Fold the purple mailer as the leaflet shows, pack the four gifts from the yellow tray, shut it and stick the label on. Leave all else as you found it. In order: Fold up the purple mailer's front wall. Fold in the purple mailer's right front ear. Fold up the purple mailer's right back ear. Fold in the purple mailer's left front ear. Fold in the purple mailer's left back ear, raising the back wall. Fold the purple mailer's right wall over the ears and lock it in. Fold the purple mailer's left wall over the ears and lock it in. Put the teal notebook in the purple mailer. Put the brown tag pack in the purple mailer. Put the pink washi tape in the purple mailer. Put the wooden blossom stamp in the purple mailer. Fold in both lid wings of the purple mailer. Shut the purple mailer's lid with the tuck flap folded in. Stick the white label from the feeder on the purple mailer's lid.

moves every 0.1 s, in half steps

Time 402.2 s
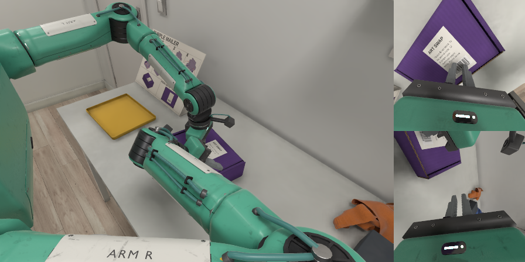C541 R518624352575561525553421531012e526564264 L507646387505600502460504409016e441559447

L496524499
hold
hold
hold
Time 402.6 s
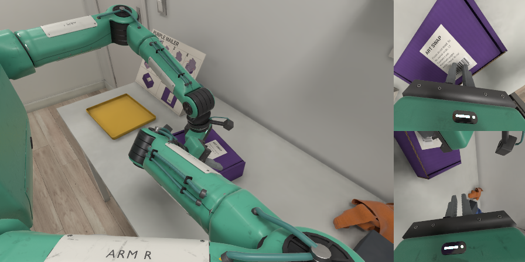C541 R518624352575561525553421531012e526564264 L507647387505600502460504409016e441560447

hold
hold
R499498502
R497498503
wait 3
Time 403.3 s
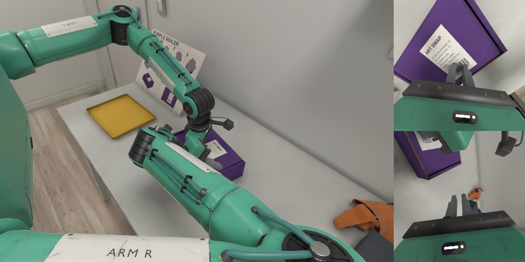C541 R518624352575561525553421531012e526564264 L507647387505600502460504409016e441560447

R500500500500500500540 L497482500500500500540
R500500500500500500540 L496452505500500500540
R497498500500500500540 L486434517501500498540
R496496499500500500528 L471436531501500498531
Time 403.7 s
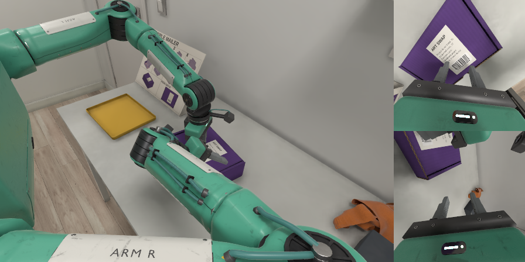C541 R519624353575561525553421531061e526564264 L506639388505600502460504409058e438556449

R496496499 L454450548
L443460562e436474551
L439464569e426472553
L439466569
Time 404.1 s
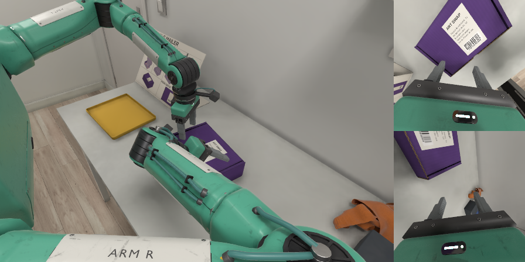C541 R518624352575561525553421531070e526564264 L495630401506600502460504409070e424549460

L444470560
L455474551
L473484529
hold
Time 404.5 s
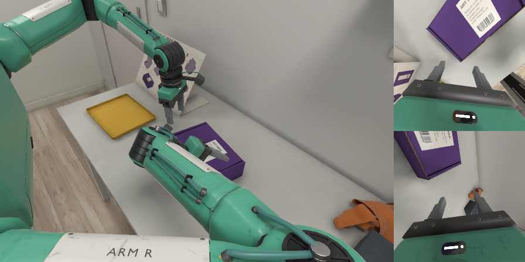C541 R518624353575561525553421532070e526564264 L485624412505600502459504409070e411547467

hold
hold
hold
hold
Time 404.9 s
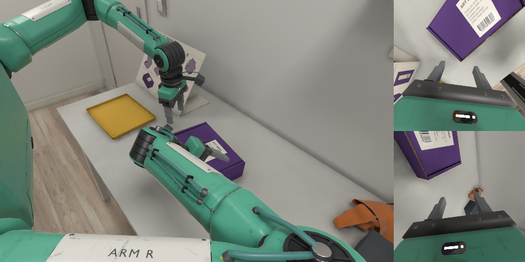C541 R518624352575561525553421531070e526564264 L485624412505600502460504409070e411547467

R496498499
hold
L498498499
hold
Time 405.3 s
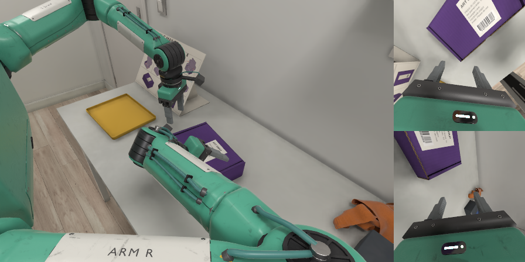C541 R518624353575561525553421531070e526564264 L485624412505600502460504409070e411547467

hold
hold
hold
hold
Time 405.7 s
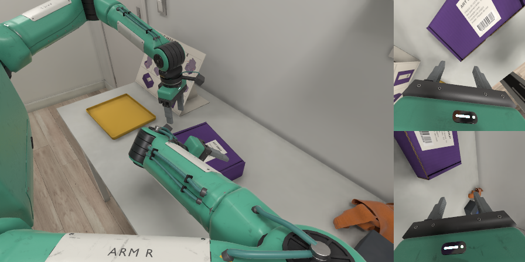C541 R518624353575561525553421531070e526564264 L485624412505600502460504409070e411547467

hold
hold
hold
hold
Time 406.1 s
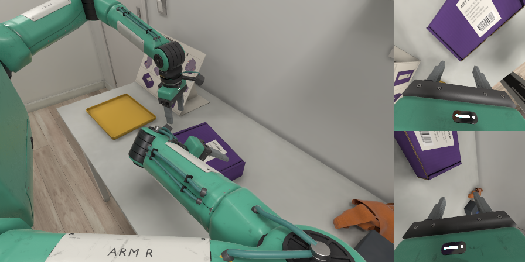C541 R518624353575561525553421531070e526564264 L485624412505600502460504409070e411547467

done
